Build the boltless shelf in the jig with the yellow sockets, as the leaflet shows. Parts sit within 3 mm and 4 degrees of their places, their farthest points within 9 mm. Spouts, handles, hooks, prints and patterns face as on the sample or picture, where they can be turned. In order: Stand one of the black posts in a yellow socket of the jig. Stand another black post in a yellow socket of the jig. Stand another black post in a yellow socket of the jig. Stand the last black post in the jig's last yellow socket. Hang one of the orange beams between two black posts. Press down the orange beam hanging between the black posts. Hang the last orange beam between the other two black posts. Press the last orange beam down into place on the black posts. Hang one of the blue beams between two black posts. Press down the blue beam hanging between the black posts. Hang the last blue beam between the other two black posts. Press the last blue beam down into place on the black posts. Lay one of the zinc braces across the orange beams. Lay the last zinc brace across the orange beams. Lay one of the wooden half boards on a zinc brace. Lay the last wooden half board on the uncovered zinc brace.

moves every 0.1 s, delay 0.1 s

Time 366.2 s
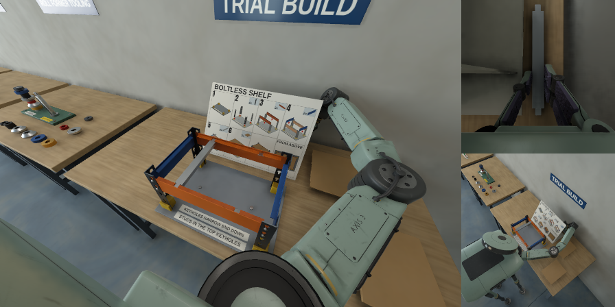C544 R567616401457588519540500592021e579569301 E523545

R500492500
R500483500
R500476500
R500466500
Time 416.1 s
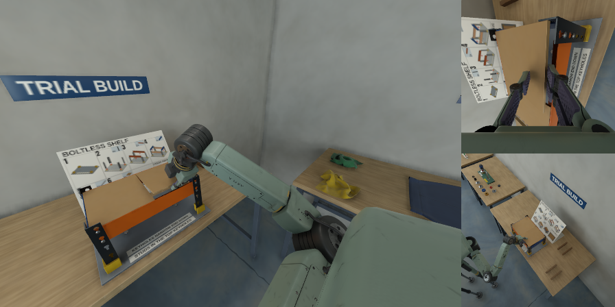C526 R449577367455576547553565445030e548577308 E455526

R504500497
R503503497
R503504497
R504503496
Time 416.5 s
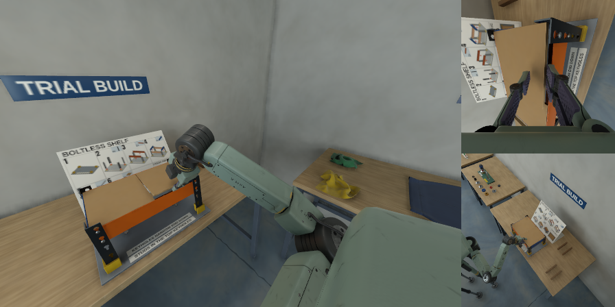C526 R451577365456576547553564445030e549577307 E455526

R504502496
R504501496
R504500496
hold
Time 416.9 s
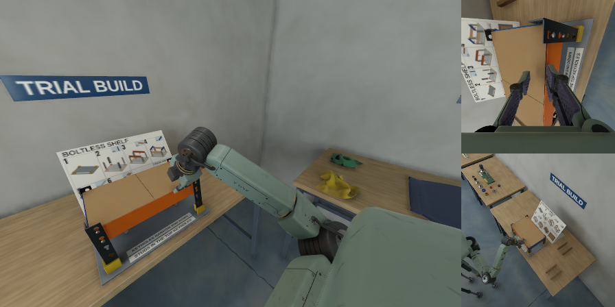C526 R452578364456576547553565445030e550578305 E455526

R501500499
hold
hold
R501494499500500500530
R503486497
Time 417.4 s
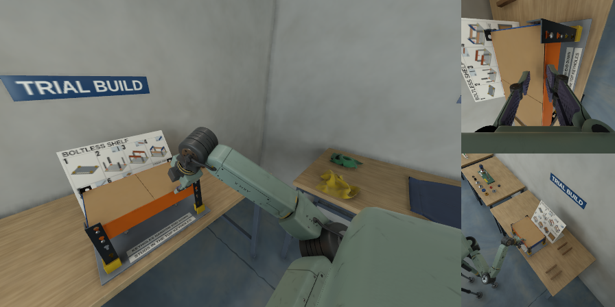C526 R453577363456576547553565445031e551578305 E455526

R505478494
R509473491
R514470486
R519470481
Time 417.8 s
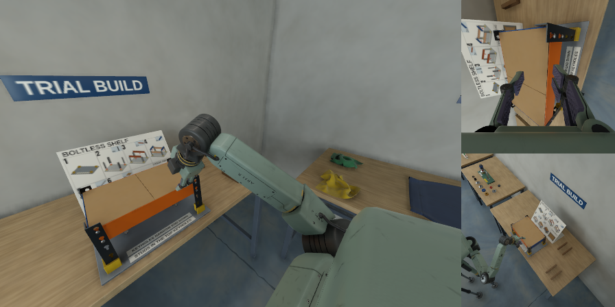C526 R455568360456576547553565445057e551574304 E455526

R522471477
R524471475
R524472475
R523473476
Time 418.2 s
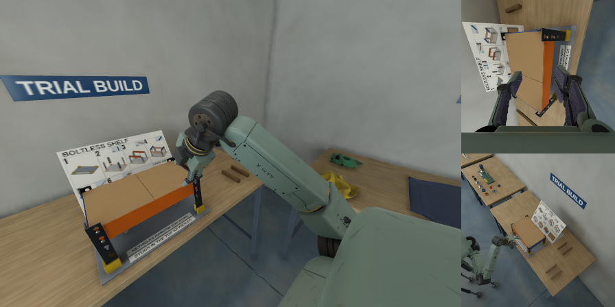C526 R466554349456576547553565445060e556567296 E455526

R518479481
R513484487
R507492494
hold
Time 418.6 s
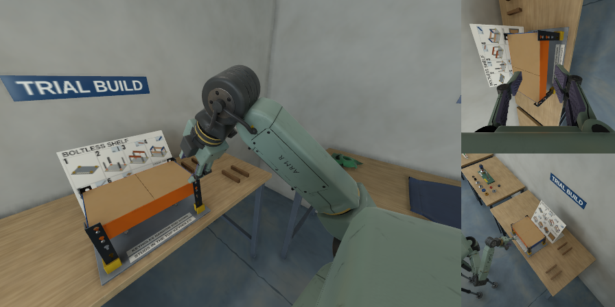C526 R472548343456576547553565445060e559565292 E455526

R500500500
hold
hold
hold
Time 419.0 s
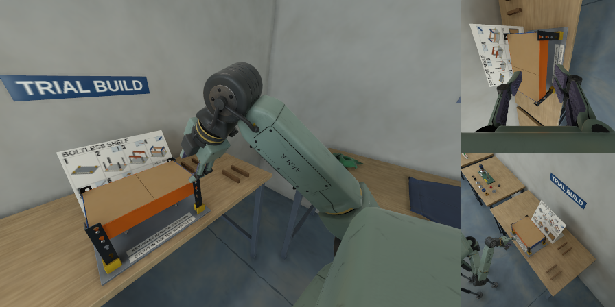C526 R472547343456576547553565445060e559564292 E455526

hold
hold
hold
hold
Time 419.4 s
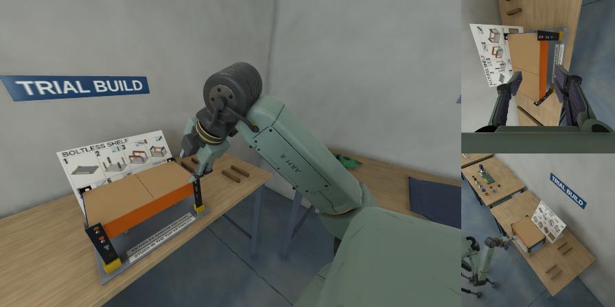C526 R472548343456576547553565445060e559564292 E455526

done
